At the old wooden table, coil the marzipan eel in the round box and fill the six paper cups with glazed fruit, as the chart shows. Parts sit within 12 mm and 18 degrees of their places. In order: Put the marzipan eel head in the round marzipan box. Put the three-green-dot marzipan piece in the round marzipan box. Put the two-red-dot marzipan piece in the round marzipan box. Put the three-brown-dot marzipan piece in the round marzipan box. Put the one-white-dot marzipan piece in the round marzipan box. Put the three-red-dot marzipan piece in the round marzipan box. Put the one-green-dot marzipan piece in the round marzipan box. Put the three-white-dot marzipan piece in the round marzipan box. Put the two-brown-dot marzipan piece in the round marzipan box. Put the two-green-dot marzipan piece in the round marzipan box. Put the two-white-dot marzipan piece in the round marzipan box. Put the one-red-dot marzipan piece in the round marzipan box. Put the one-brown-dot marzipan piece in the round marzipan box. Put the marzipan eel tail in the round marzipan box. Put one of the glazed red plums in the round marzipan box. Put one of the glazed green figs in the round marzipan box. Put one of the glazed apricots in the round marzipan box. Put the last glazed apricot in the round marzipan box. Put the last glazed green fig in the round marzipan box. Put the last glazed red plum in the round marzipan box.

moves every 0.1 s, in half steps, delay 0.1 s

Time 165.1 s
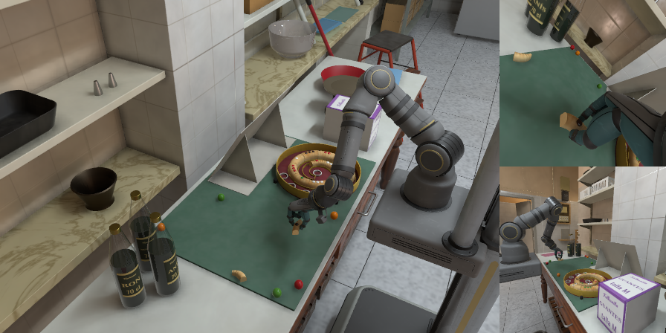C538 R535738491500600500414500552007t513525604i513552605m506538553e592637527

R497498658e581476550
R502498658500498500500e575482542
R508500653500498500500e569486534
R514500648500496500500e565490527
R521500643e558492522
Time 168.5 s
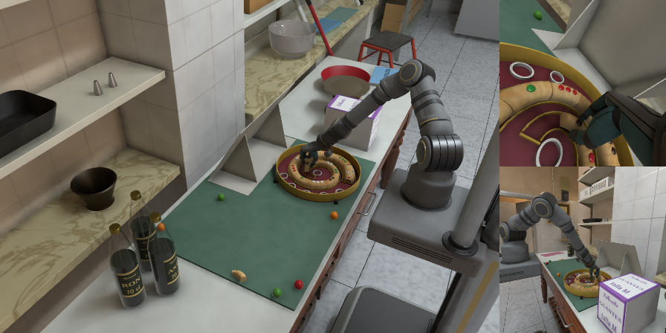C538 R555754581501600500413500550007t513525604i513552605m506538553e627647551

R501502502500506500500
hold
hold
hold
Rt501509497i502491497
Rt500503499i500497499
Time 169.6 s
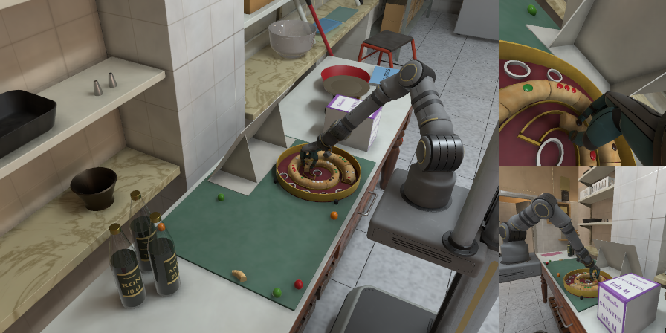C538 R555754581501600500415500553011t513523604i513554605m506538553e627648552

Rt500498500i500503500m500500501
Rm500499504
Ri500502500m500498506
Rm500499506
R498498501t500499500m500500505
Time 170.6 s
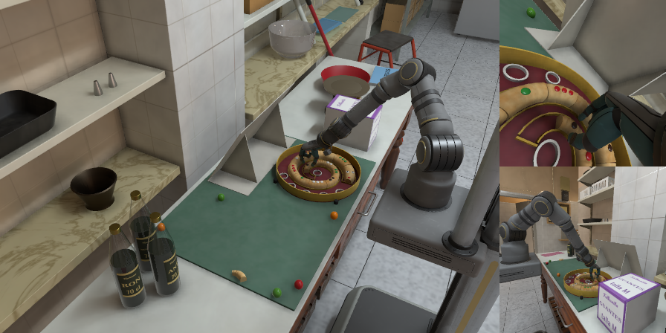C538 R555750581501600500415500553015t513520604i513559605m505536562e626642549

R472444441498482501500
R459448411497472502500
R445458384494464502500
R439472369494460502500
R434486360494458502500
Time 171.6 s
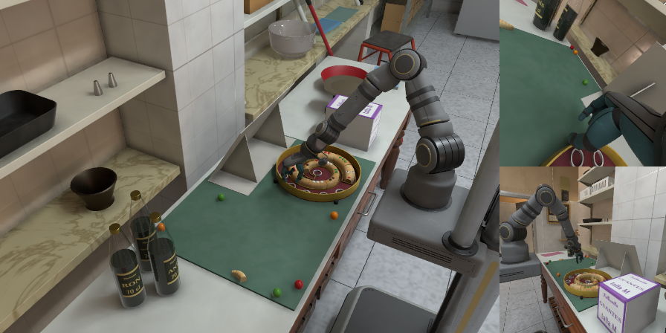C538 R532738531500600494400500504015t513520604i513559605m505536562e608632535

R433498358493458500500
R433498358492458499500e418506436
R434498360492458499500e419508423
R433498358493458500500e420514415
R433502358493458500500e424526414
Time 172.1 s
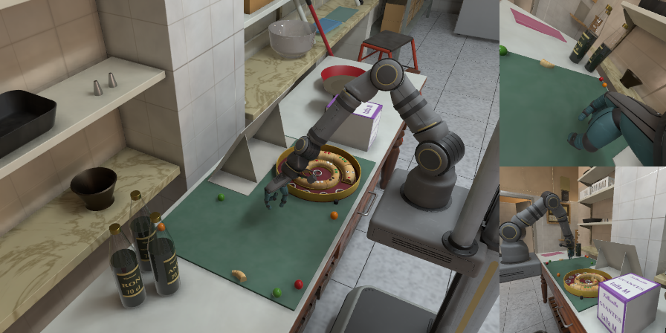C538 R517738498504599488404501471015t513520604i513559605m505536562e590634520

R433508358494456499500e426540416
R433518358493456498500e428556416
R436524359495458496500e431570416
R438528365495460496500e438584419
R443528378496464498500e449590423
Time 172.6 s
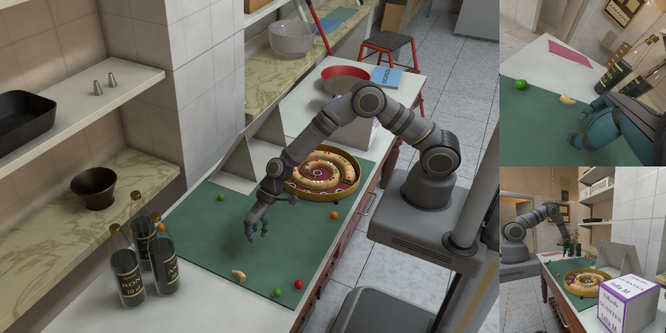C538 R502741466511598486420501440015t513520604i513559605m505536562e573647500

R457526408497474500500
R472518439497482500500
R486510471
hold
R499500498
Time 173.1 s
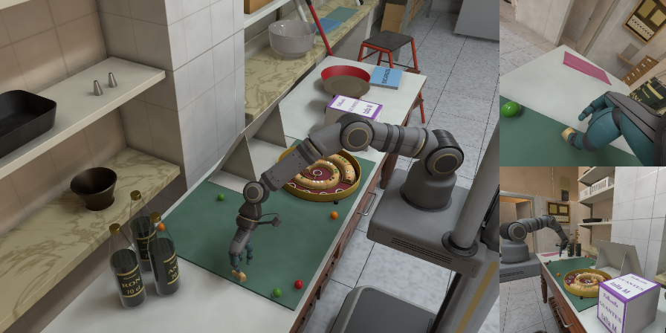C538 R494746449515598487431501428015t513520604i513559605m505536562e568659491

hold
R501498502
R500500503
R496508508
R489518513498502501500
R489528515
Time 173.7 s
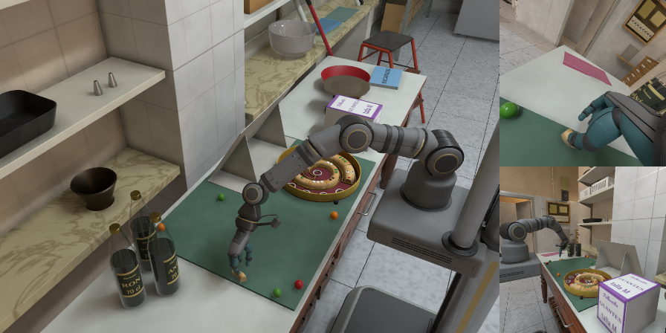C538 R494747450515598487431500428015t513520604i513559605m505536562e568661492

R491534514498504501500
R494534509
R496532505t500502500i500498500
R500524503t500504500i500496500
R501516502
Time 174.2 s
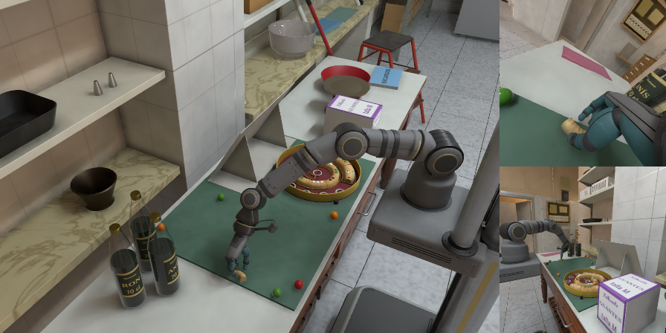C538 R492755452514598485430500429014t513521604i513558605m505536562e567668492

Ri500496500
R501502502t500503500i500496500
Ri500496500
Rt500503500
Rt500502500i500497499
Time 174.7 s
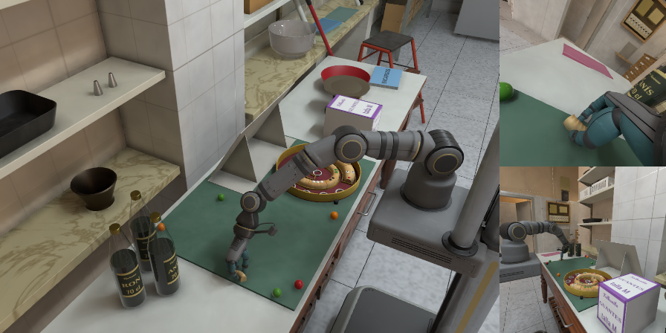C538 R492756452514598486429499429008t513525604i513553606m505536562e567669492

Rt501506498i501492497m500500498
Rt501510497i502489496m501500497
Rt501511497
Rt501511497i501490497m500500497
Rt501511497
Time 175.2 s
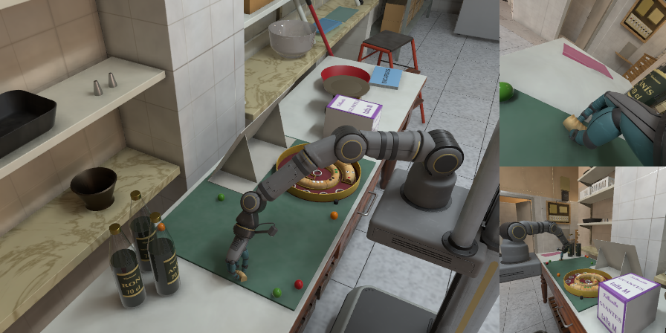C538 R492756452514598486429499429006t513526604i514551605m506536559e567669492

R502498503t501511497i501489497m500500497
Rt501512496
Ri502488496m500500497
hold
Rm500500498
hold
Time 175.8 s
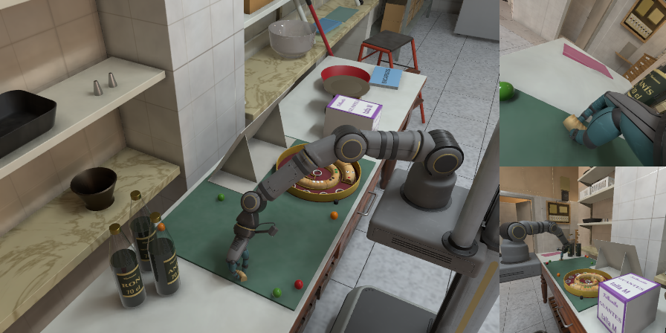C538 R492756452514598486429499429005t513526604i513551605m505536554e567668492

R501496502
R501492502m500501499
R501482502
R501468502
R503452508500504500500
R509440518500512500500
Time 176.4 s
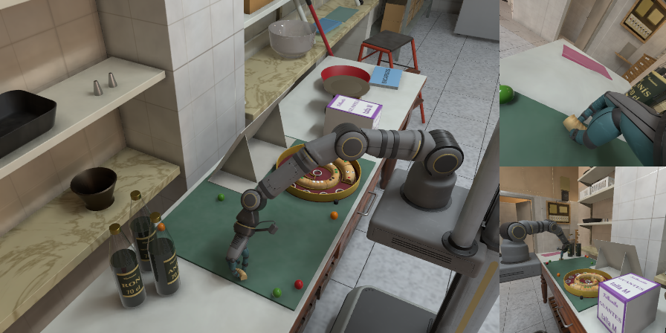C538 R492753452514598486429499429006t513526604i513551605m506537553e567664493

R520434540500530500500
R537436567500552500500
R553446595500574500500
R565462616500588500500
R572478626499596498500
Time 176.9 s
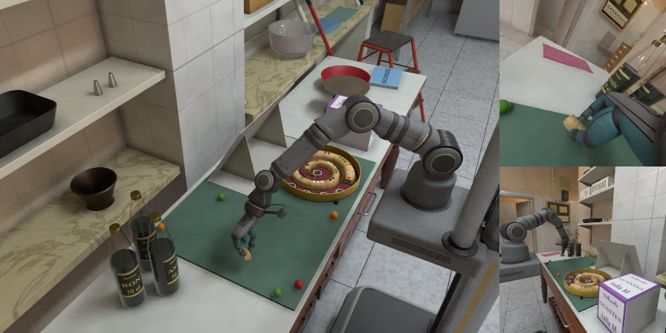C538 R497740462508598482412499453006t513526604i513551605m506537553e574645500

R576492630499600498500
R576498630500600497500
R575500629500600497500e552474554
R572500626500600500500
R572502626500602500500
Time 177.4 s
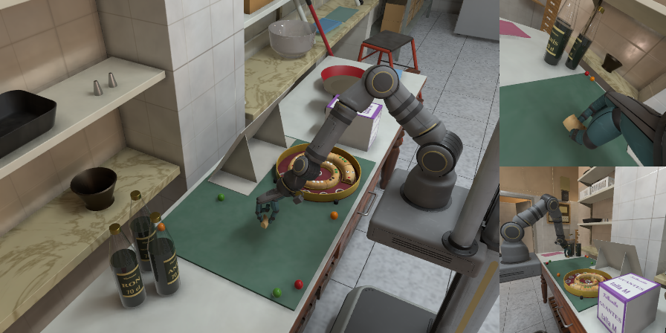C538 R515737494492598481406499535006t513526604i513551605m506537553e591632519

R571502627500602500500
R569500625500602500500
R569500628500602500500e516494508
R570500625500602500500e511500515
R570504625499602498500e507508520
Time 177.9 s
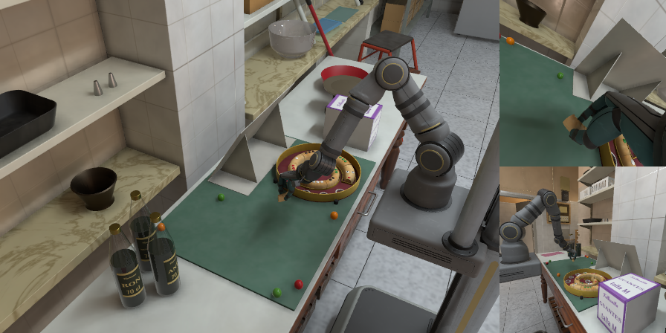C538 R530737522481598492459499591006t513526604i513551605m506537553e596629521

R567506625499602498500e501514524
R567512625499602498500e496524532
R565518626500602500500t500512497e494534539
R564524621500598500500e493542545
R560526615500592500500
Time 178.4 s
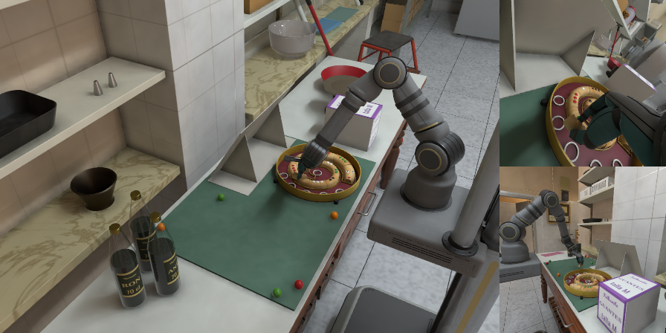C538 R546739551481598508537500593006t513526604i513551605m506537553e596634528

R551522597500578500500
R536518570502556499500
R522510541502534499500
R510504520
hold
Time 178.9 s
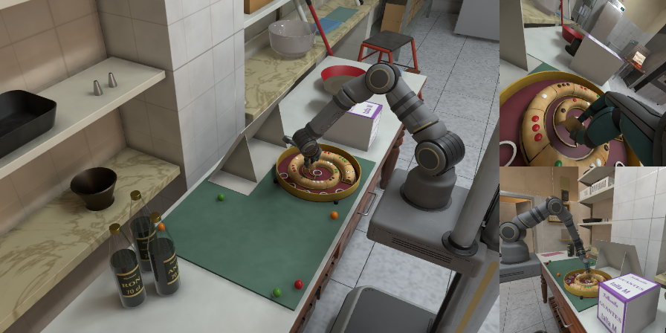C538 R555743568487598516576499565006t512526604i513551605m506537553e596641534

hold
R500500500
hold
R502506499500502500500
R503520498498504501500
R503532498498508501500
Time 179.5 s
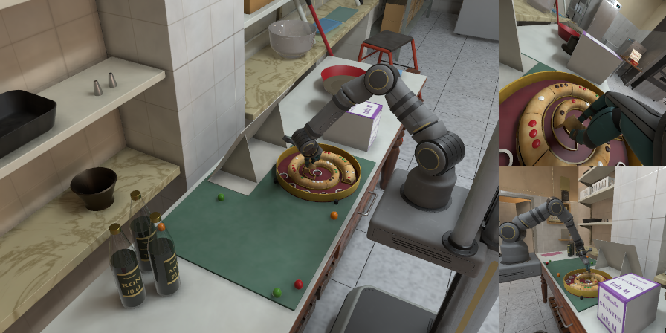C538 R556745569487598516577499564006t512526604i513551605m506537553e595642535

R500540500498512501500
R498538501500514500500
R498534504500514500500
R498526504501510502500
R498518504501508502500
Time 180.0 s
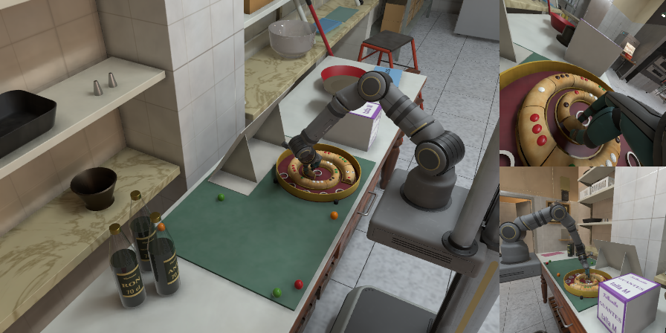C538 R556753569489598517583500556006t512526604i513551605m506537553e591649537

R498510501
hold
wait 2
Rt500506498i501494498
Rt499500500i500499500
Rt500499500i500501500
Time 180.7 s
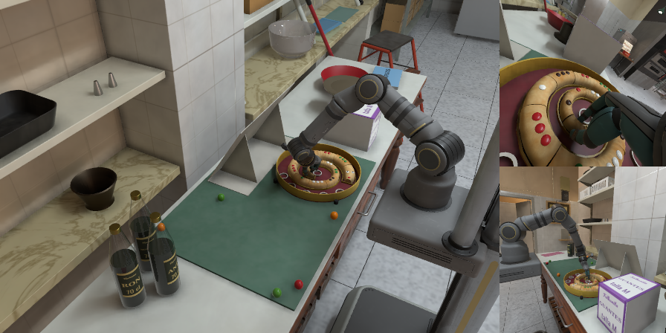C538 R555754569489598517584500554006t512526604i513552605m506537553e591650537

Rt500499500i500502500
Rt501498500i500502500
Rt501498500i500502500
Rt500497500i500503500m500500501
Rt500498500i500503500m500500503
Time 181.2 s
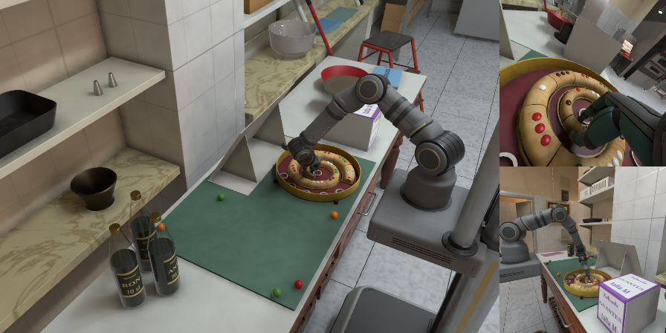C538 R555754569489598517584500554011t513523604i513555605m506537553e591650537

Ri500503500m500500505
Rm500500505
R501496502m500500505
R501492502m500500502
R500478500m500500502
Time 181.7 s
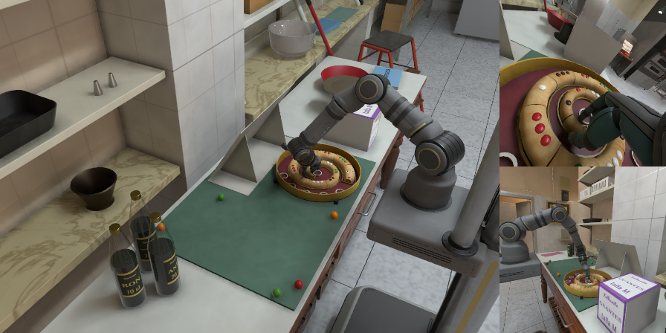C538 R555754569489598517584500554014t512521604i513558605m506537560e591649537

R500460500m500500502
R500442500
R500432500
R500436500m500500501
R501448502
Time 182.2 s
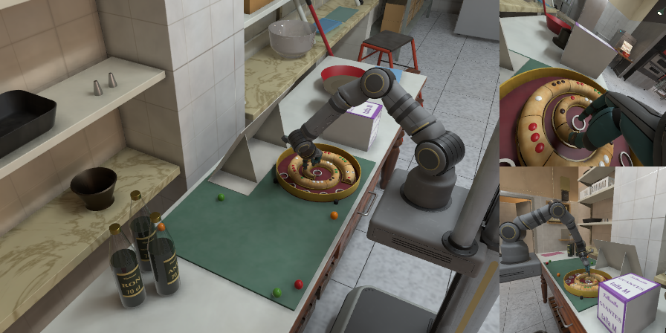C538 R555743569488598518584500554014t512521604i513558605m506537562e595641535

R500464500
hold
hold
hold
hold
hold
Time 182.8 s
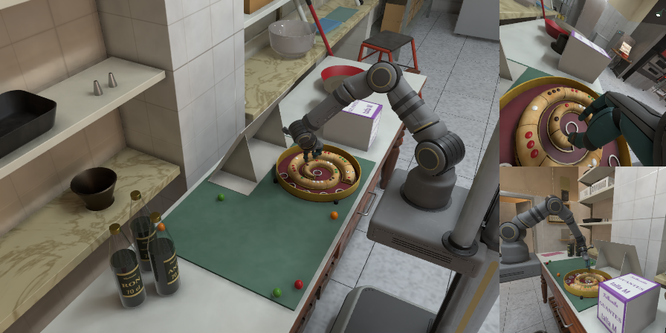C538 R555737569489598517584500554014t512521604i513558605m506537562e596639534

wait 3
Rt500498500i500501500
Rt500492502i500509502m499501509
Rt500482501i501519501m498511528
Rt500475499i504523499m498532539
Rt501477497i504520497m499548531
Ri505512498m502536515
Ri504507499m502522502
